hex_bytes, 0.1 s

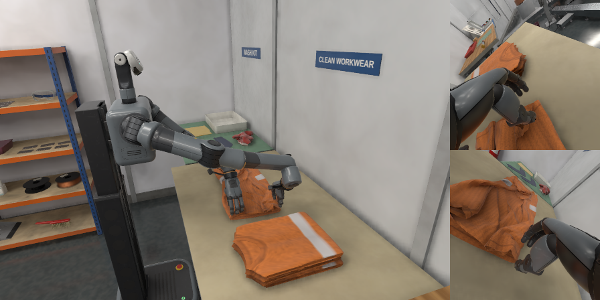R 209 731 1116, 0 100 9, -13 -9 99, 41, tips 17 18 124, 26 76 125, 6 76 125, -15 76 121. L -12 730 1075, -2 100 5, -26 -5 96, 48, tips 17 -15 123, 26 -79 125, 6 -79 125, -15 -79 121. Base. Camera 791, -2 38 92, 100 6 0

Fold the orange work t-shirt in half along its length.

8007F387E80080080090D8008008008008008008008008008008008008027F887F8008008007FD800800800800800800800800800800800800800800800
